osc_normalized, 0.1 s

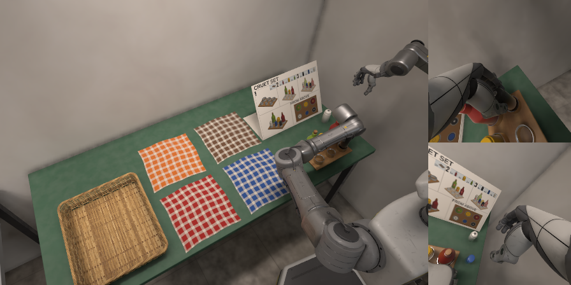R 680 -360 302, 0 0 -100, 99 -11 0, 54, tips 13 16 134, 25 86 135, 7 86 135, -11 87 131. L 566 -282 103, 0 0 -100, -18 98 0, 30, tips 15 -27 134, 25 -73 136, 6 -74 135, -11 -67 131. Base. Camera -28 629 1165, 59 -21 -78, -36 -93 -1

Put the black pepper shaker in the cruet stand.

[0.000, 0.000, 0.000, 0.000, 0.000, 0.000, -0.03, 0.000, 0.000, 0.000, 0.000, 0.000, 0.000, 0.000, 0.000, 0.000, 0.000, 0.000, 0.000, 0.007, 0.002, -0.009, 0.000, 0.000, 0.000, 0.71, 0.000, 0.000, 0.000, 0.000, 0.000, 0.000, 0.000, 0.000, 0.000, 0.000, 0.000, 0.000, 0.000, 0.000, 0.000]
